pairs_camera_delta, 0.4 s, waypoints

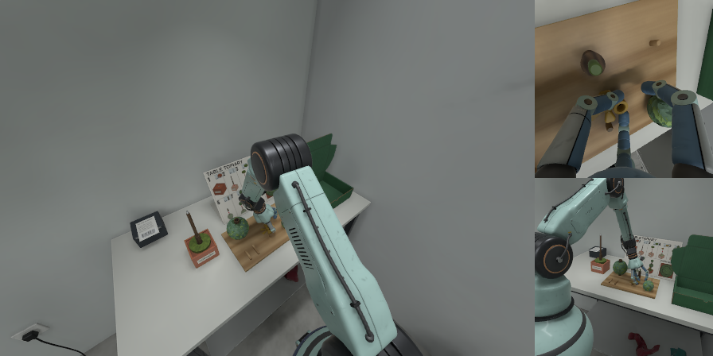R 15 221 874, 32 61 73, 94 -11 -32, 36, tips 0 -8 146, 31 18 147, -29 17 147. Base. Camera 747, 0 -79 -62

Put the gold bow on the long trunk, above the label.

position x=+0 y=+0 z=+0 grip=-6 thumb thumb_x=+0 thumb_y=+0 thumb_z=+0 index index_x=+1 index_y=+0 index_z=+0 middle middle_x=+7 middle_y=-4 middle_z=+0 | base forward=+0 left=+0 turn_left=+0.0
